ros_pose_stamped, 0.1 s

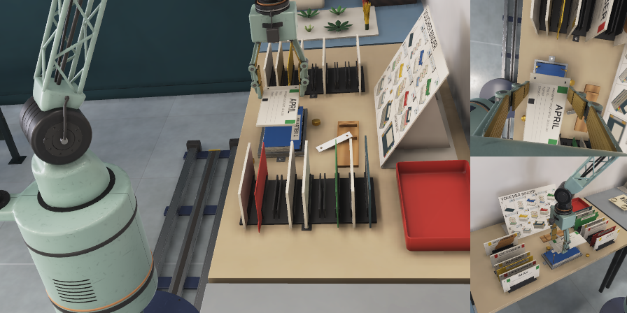R 401 -494 129, 0 0 -100, 0 -100 0, 104. Camera -1107 -678 942, 81 19 -56, 13 -98 -13
pose: {position: {x: 0.4014, y: -0.4936, z: 0.1292}, orientation: {x: -1.000, y: -0.001, z: -0.001, w: 0.001}}
gripper: {position: 0.1039}

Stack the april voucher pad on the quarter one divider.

pose: {position: {x: 0.4091, y: -0.4934, z: 0.1292}, orientation: {x: -1.000, y: -0.001, z: 0.000, w: 0.001}}
gripper: {position: 0.0925}
